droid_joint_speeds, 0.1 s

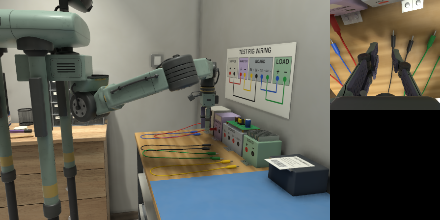R joints 39 109 -88 103 109 -88 73, 702 120 911, 0 0 -100, -16 -99 0, 26. Torso joints 618. Base. Camera 343 -918 1194, 16 97 -19, 99 -16 0

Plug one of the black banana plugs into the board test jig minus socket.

[0.61, -0.14, 0.20, 0.48, -0.06, -0.04, 0.31, 0.78, 0.009, 0.000, 0.000, 0.00]
